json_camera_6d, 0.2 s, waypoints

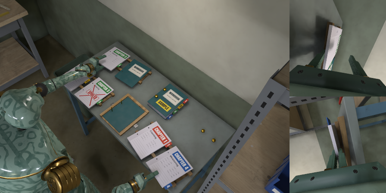R 58 408 1315, 84 -33 44, -14 65 74, 7. L -289 -249 1766, 61 -43 67, 18 -74 -64, 74. Base. Camera 1353, 1 -59 -81
{"right": {"position": [0.058, 0.408, 1.315], "rotation": [0.531, 0.682, -0.502, -0.138, 0.654, 0.744], "gripper": 0.007}, "left": {"position": [-0.289, -0.249, 1.766], "rotation": [-0.775, -0.510, 0.373, 0.181, -0.745, -0.642], "gripper": 0.074}, "base": [0.000, 0.000, 0.000]}

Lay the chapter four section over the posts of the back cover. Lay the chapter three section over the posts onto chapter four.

{"right": {"position": [0.058, 0.408, 1.315], "rotation": [0.540, 0.672, -0.507, -0.139, 0.665, 0.733], "gripper": 0.000}, "left": {"position": [-0.289, -0.250, 1.765], "rotation": [-0.776, -0.509, 0.372, 0.178, -0.743, -0.646], "gripper": 0.074}, "base": [0.000, 0.000, 0.000]}
